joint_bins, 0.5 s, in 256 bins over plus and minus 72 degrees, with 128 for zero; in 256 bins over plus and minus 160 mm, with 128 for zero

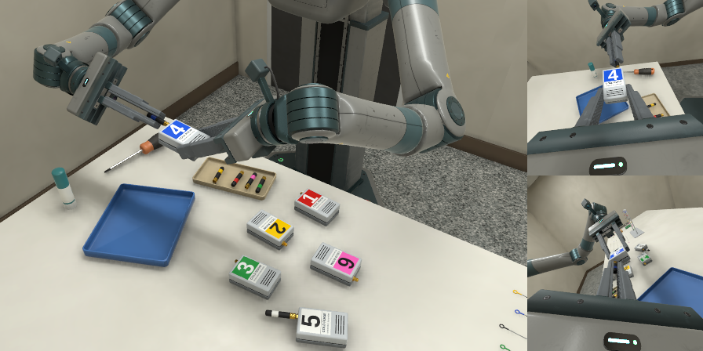R joints 59 12 -45 62 -60 71 148, 698 106 201, -17 97 -15, 76 4 -65, 8. L joints 50 39 -25 85 101 -84 128, 694 209 192, 14 -84 -52, -99 -17 0, 49. Torso joints 675. Camera 1135 745 702, -58 -49 -65, -65 76 0

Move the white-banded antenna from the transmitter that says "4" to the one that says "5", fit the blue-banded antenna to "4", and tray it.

125 125 136 128 120 132 56 37 128 128 128 128 128 128 128 79 128
